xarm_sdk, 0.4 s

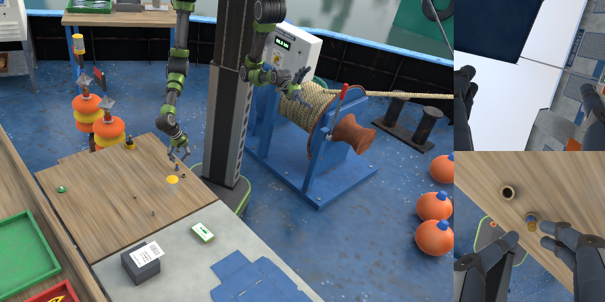R 482 -7 878, 2 -3 -100, 49 -87 3, 26, tips 0 -22 146, 12 21 147, -12 21 147. L 403 524 1430, 59 55 58, 43 40 -81, 126, tips 0 75 145, 12 -74 147, -12 -74 147. Base. Camera 1811 741 2178, -73 -27 -63, -42 90 10
right.set_servo_cartesian([481.8, -7.3, 878.5, 178.2, 0.0, 29.6])
right.set_gripper_position(174)
right.move_thumb(0.0, -21.9, 145.8)
right.move_index(11.5, 21.0, 146.9)
right.move_middle(-11.5, 21.0, 146.8)
left.set_servo_cartesian([402.9, 524.5, 1430.4, -54.2, 0.0, -46.9])
left.set_gripper_position(850)
left.move_thumb(0.0, 75.2, 145.4)
left.move_index(11.5, -74.1, 146.5)
left.move_middle(-11.5, -74.1, 146.5)
base.move(0.0, 0.0, 0.0)

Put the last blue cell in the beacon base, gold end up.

right.set_servo_cartesian([480.8, -7.9, 851.5, 178.1, -0.1, 29.6])
right.set_gripper_position(176)
right.move_thumb(0.0, -22.8, 145.7)
right.move_index(11.5, 20.9, 146.9)
right.move_middle(-11.5, 20.7, 146.7)
left.set_servo_cartesian([403.1, 524.6, 1430.3, -54.2, 0.0, -46.9])
base.move(0.0, 0.1, 0.0)
